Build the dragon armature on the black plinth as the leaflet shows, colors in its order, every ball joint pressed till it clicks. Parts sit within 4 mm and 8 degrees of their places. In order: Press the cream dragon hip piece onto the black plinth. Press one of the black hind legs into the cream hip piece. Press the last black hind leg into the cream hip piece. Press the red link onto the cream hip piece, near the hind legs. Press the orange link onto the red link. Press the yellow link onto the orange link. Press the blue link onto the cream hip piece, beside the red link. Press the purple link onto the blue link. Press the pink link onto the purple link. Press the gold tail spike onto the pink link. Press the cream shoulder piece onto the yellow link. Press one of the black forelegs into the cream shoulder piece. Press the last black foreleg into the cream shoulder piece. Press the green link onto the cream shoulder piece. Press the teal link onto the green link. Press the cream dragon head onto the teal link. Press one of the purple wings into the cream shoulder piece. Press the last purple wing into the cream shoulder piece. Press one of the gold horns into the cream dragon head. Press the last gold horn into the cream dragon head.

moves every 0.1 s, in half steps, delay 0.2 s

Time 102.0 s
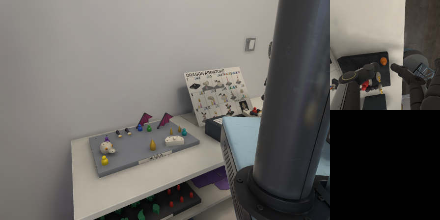C520 R633577459503599490534490407030t500472675i530624657m500525678r470625657e604422394

R497530499t500501501m500498500
R500524500t500504501m500495500
R500520500m500495500
R501512502t500506500m500495500
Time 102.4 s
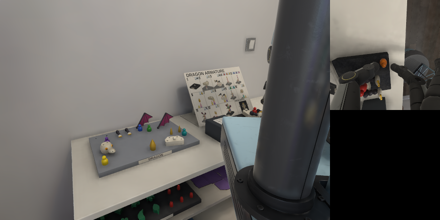C520 R632583458504599490534489407029t500473676i530624657m500524678r470625657e604425397

R500506500t500506500m500495500
Rt500506500m500495500
Rt500506500m500495500
Rt500503499m500496499
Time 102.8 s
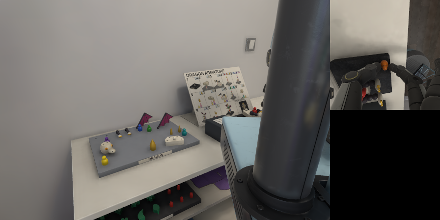C520 R632586458504599490534489407016t500479676i530624657m500518678r470625657e604426398

Rt500505497i500498502m500492496r500498502
R500496500i500497503r500496503
R500490500t500506498i500496504m500490497r500495504
R500476500i500495504
